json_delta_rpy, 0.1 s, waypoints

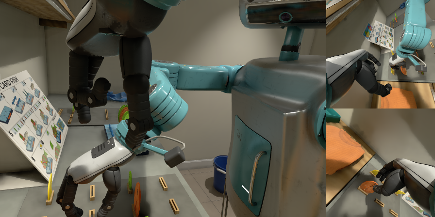R 495 179 118, 6 2 -100, 96 27 6, 22, tips 15 28 124, 23 66 125, 7 65 125. L 451 266 316, 0 -1 -100, -77 64 0, 44, tips 15 -6 121, 15 -87 122, 6 -44 74. Base. Camera 406 472 399, -6 -96 -28, -99 3 9

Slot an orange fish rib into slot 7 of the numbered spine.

{"right": {"position": {"x": 0.8, "y": -0.6, "z": -3.0}, "rotation": {"roll": -0.2, "pitch": 0.2, "yaw": 0.2}, "grip": 0.18, "thumb": {"thumb_x": 0.0, "thumb_y": 4.0, "thumb_z": 0.0}, "index": {"index_x": 0.0, "index_y": -3.0, "index_z": 0.0}, "middle": {"middle_x": 0.0, "middle_y": -5.0, "middle_z": 0.0}}, "left": {"position": {"x": 0.0, "y": -0.4, "z": -0.2}, "thumb": {"thumb_x": -0.1, "thumb_y": -0.4, "thumb_z": 0.1}, "index": {"index_x": 0.0, "index_y": 0.1, "index_z": 0.0}, "middle": {"middle_x": 0.0, "middle_y": 0.0, "middle_z": -0.7}}, "base": {"forward": 0.2, "left": -0.6, "turn_left": 0.0}}
